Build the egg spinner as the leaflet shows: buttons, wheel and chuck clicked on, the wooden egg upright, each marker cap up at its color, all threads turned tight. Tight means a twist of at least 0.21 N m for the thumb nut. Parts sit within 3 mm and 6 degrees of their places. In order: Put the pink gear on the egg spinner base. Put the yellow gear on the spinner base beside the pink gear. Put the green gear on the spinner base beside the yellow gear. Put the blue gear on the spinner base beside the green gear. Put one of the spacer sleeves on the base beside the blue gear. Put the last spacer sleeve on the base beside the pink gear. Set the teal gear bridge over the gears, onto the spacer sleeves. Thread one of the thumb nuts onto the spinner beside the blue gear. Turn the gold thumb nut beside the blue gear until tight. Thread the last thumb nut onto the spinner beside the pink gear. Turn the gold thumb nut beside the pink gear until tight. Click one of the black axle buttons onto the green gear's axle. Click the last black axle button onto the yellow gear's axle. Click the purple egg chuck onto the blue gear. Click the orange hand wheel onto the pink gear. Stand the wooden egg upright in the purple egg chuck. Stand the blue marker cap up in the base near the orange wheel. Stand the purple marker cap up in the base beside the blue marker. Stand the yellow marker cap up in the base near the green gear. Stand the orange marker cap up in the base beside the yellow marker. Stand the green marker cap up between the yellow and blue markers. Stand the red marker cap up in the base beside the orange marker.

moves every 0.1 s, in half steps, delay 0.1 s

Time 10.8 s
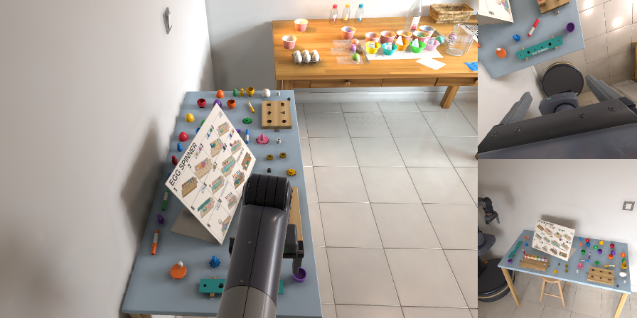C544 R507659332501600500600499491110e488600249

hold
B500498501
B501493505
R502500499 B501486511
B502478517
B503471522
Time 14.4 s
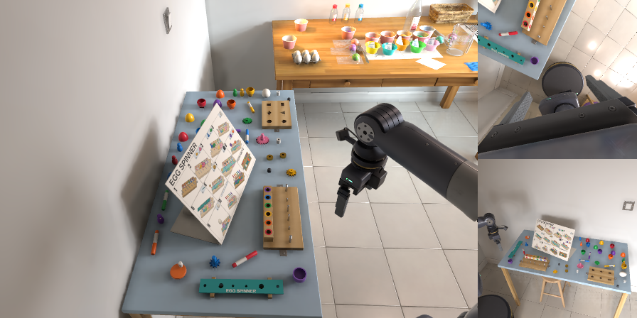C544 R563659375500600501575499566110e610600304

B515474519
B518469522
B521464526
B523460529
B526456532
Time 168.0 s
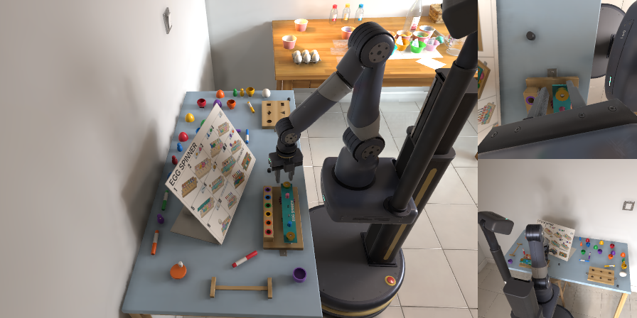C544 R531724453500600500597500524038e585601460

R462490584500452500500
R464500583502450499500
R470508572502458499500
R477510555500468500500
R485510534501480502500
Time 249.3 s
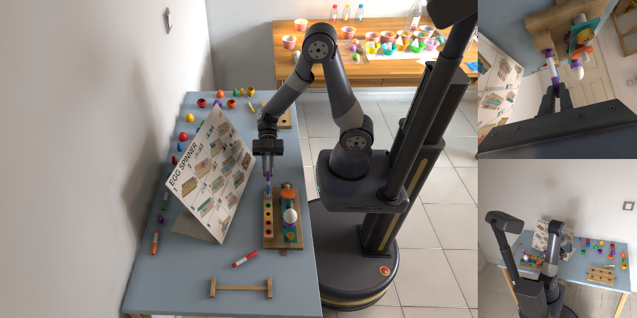C544 R516709443495541409600500494012e557610486

R500500500
R500502500
R500506500
R500508500
R500510500
R501510502
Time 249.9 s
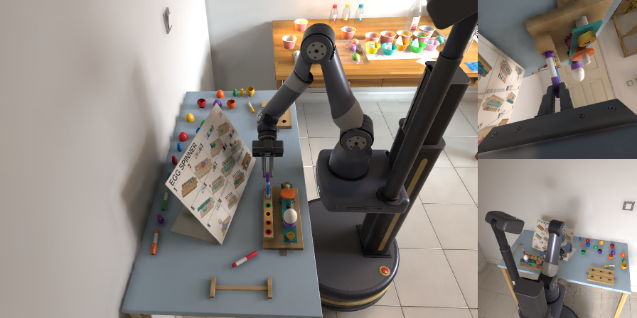C544 R516710442495541409600500495012e556611486

R502512499
R502510499
R502510499
R500510500
R500510500
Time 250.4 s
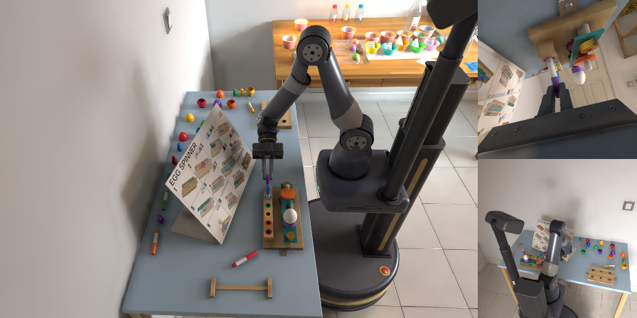C544 R516713443495541409600500495012e553612487

R501508502
R503508501
R502510499
R500510500
R500508500
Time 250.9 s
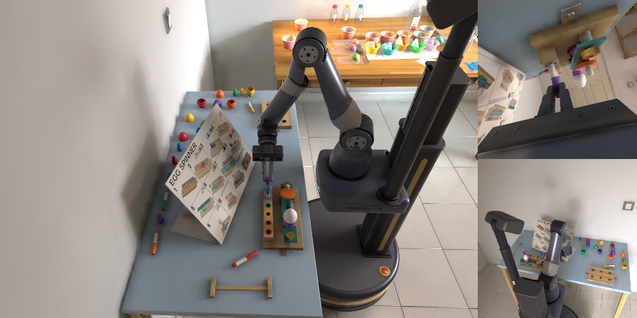C544 R516716443495541409600500495012e550614488

R500504500498500501510
hold
hold
hold
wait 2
R501490502
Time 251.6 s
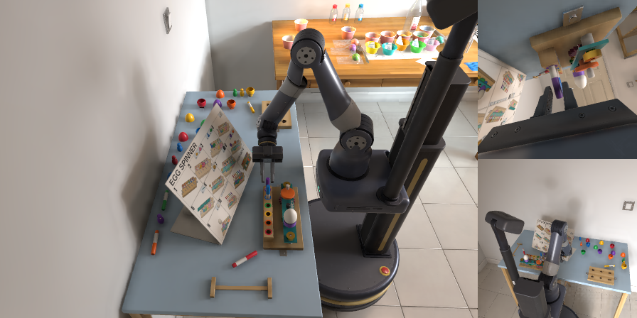C544 R516717442495540408600501495022e549615488

R502480504503500501500
R502474514508496507500
R502474528513488514500
R501480548519480522500
R498488563526472527500
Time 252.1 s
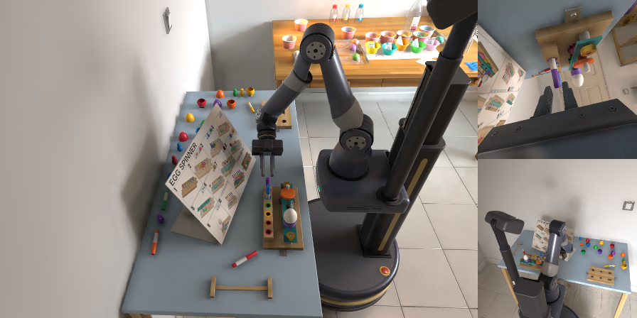C544 R516712447497547412600508501022e555611487

R499496573531466532500
R500504580533460533503
R499506582533458533500
R500506584533456533500
R500506584532454531500
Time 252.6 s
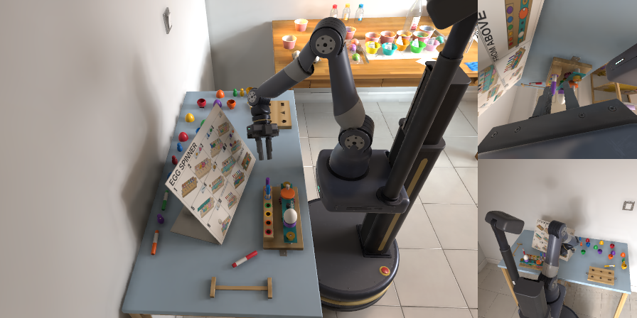C544 R515712468507571430586531540025e563608488

R499508582531452528500
R498506585530450526500
R497504583530448526500
R497504583529446524500
R497504583527446520500
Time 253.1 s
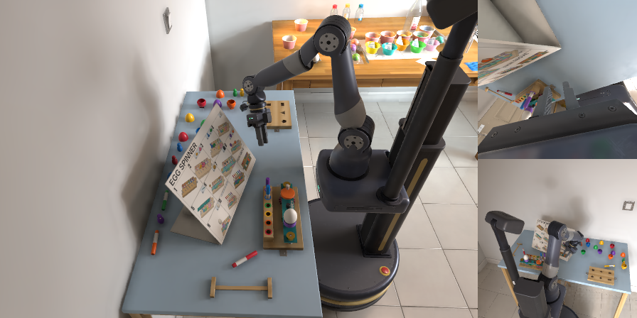C544 R515713491513590458549532581025e566606489

R497504583528444518500
R496504581527444516500
R496502581526444514500
R495502584527442511500
R494502582527442510500
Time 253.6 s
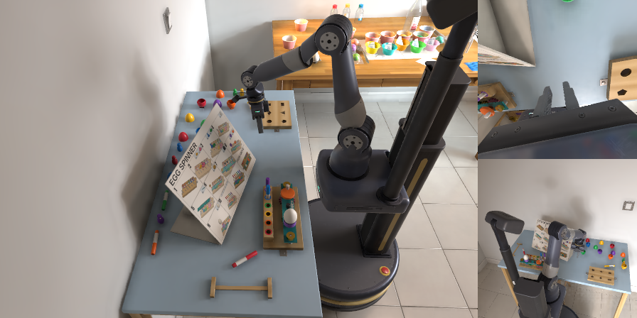C544 R514714514512599488496512599025e567606490

R495502580527442505500
R496500581528440502500
R495500580527440501500
R494500580526442499500
R494500580525442497500
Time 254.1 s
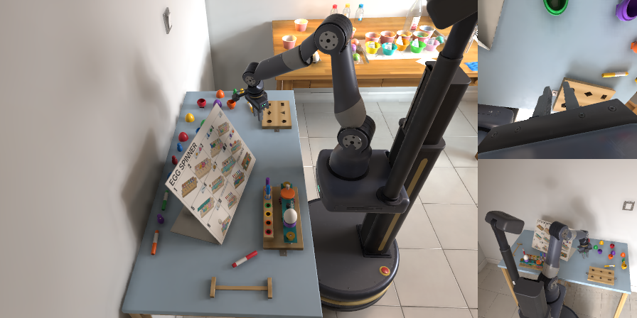C544 R512714536507598518444489582025e568606491

R495500580526440494500
R496500577527442492500
R495502573526442490500
R493506574525442488500
R494512571526444485500
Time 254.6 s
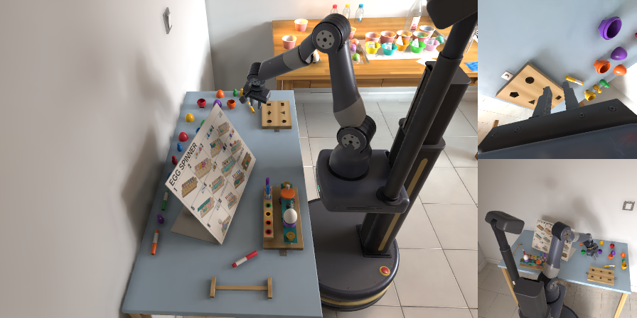C544 R510714558497591542409480537025e567608495

R493518570527444483500
R494524567527446483500
R494528562525450484500
R496528548521458484500
R496526535516468486500
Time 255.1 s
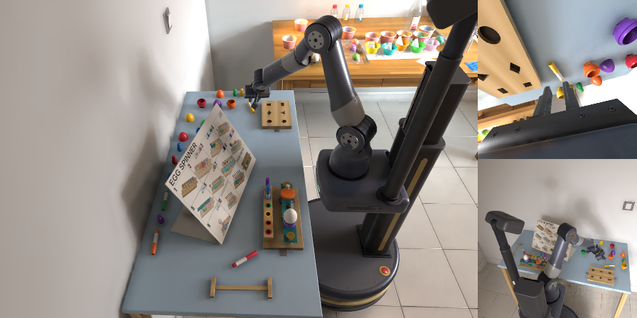C544 R509719576486580559401493485025e563612503

R499522521510482493500
R501516511505492497500
hold
hold
hold
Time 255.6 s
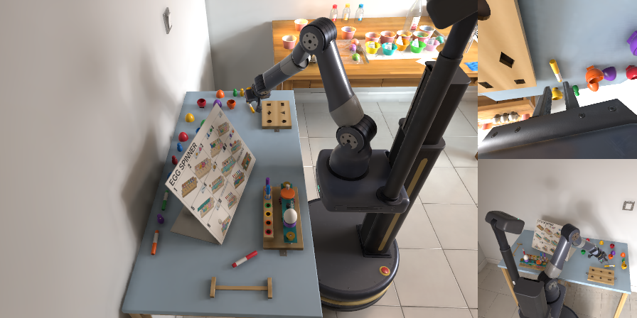C544 R508723580482577562404500473025e560615508

R500516500
R497534499
R497550499
R497556499
R499544498
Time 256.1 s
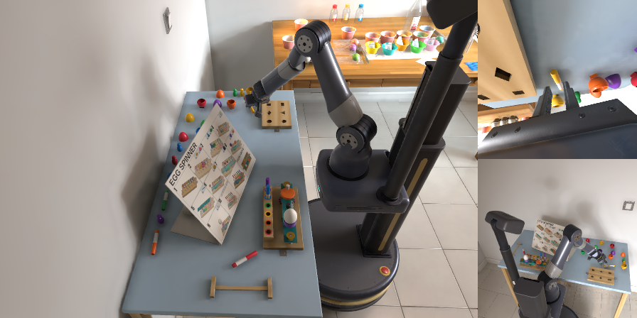C544 R508732580482577562404500473025e556618510

R500524500
R502510499
hold
hold
R502500499500500500475
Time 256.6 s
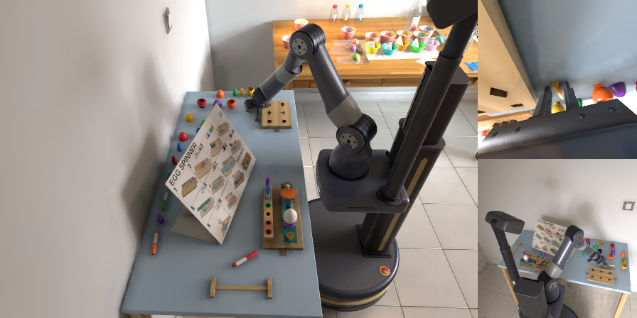C544 R507737580482577562404500473024e553621513

hold
hold
hold
hold
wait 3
R502490499
